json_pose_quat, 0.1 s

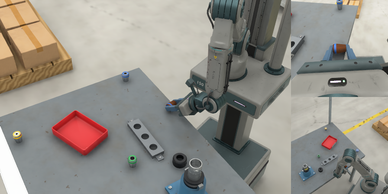R 374 -67 19, 3 -82 -57, -100 -3 0, 40. Base. Camera 1307 595 1096, -56 -48 -67, -65 76 0
{"arm": {"position": [0.374, -0.067, 0.019], "rotation": [0.322, 0.634, -0.618, 0.334], "gripper": 0.040}, "base": [0.000, 0.000, 0.000]}

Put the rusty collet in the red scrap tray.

{"arm": {"position": [0.374, -0.068, 0.021], "rotation": [0.321, 0.637, -0.617, 0.332], "gripper": 0.030}}
